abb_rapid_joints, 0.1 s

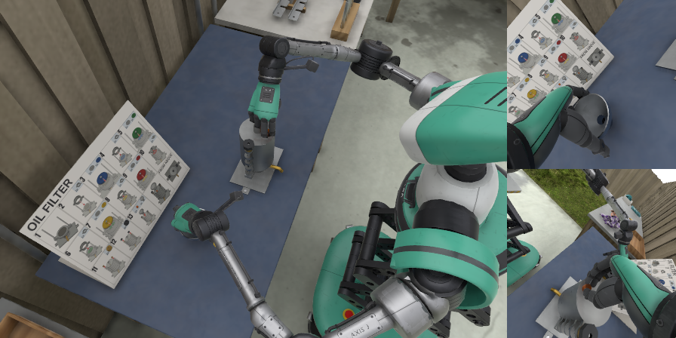R joints 90 35 -58 86 107 -90 -47, 518 -72 992, -1 1 -100, -16 99 1, 7, tips 16 35 124, 23 57 124, 6 58 124, -10 42 59, -22 41 54. L joints 80 54 -71 93 66 -57 21, 624 214 844, -1 0 -100, -94 34 0, 96, tips 15 13 123, 23 -106 124, 6 -106 126, -10 -40 66, -21 -39 60. Torso joints 183. Base. Camera 320 528 1810, 20 -48 -85, -93 -38 -1
T_ROB_R: MoveAbsJ [90.0,35.2,-58.1,85.9,107.5,-90.1,-47.1], vmax, fine, tool0;
T_ROB_R: g_MoveTo 7.5;
T_ROB_R: Set_thumb [15.6,35.1,123.8];
T_ROB_R: Set_index [23.3,56.8,123.8];
T_ROB_R: Set_middle [6.3,58.4,124.4];
T_ROB_R: Set_ring [-9.7,41.6,59.4];
T_ROB_R: Set_little [-21.8,40.9,53.5];
T_ROB_L: MoveAbsJ [80.3,53.7,-70.9,93.4,65.6,-57.4,20.7], vmax, fine, tool0;
T_ROB_L: g_MoveTo 96.0;
T_ROB_L: Set_thumb [15.3,12.7,122.8];
T_ROB_L: Set_index [23.3,-105.6,123.8];
T_ROB_L: Set_middle [6.2,-106.4,125.8];
T_ROB_L: Set_ring [-10.0,-40.4,66.1];
T_ROB_L: Set_little [-21.2,-38.9,59.8];
Set_torso [182.8];
Set_base [0.0,0.0,0.0];

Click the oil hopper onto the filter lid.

T_ROB_R: g_MoveTo 0.0;
T_ROB_R: Set_thumb [15.6,38.5,122.7];
T_ROB_R: Set_index [22.8,56.0,123.9];
T_ROB_R: Set_middle [6.3,57.0,124.0];
T_ROB_R: Set_ring [-9.9,41.7,58.7];
T_ROB_R: Set_little [-21.5,40.7,53.3];
T_ROB_L: MoveAbsJ [80.2,53.7,-70.9,93.3,65.5,-57.2,20.7], vmax, fine, tool0;
T_ROB_L: Set_thumb [14.7,12.2,123.0];
T_ROB_L: Set_index [23.3,-99.1,124.8];
T_ROB_L: Set_middle [6.2,-102.4,124.8];
T_ROB_L: Set_ring [-10.1,-40.5,66.0];
T_ROB_L: Set_little [-21.0,-38.8,59.8];
Set_base [-0.1,0.0,0.0];
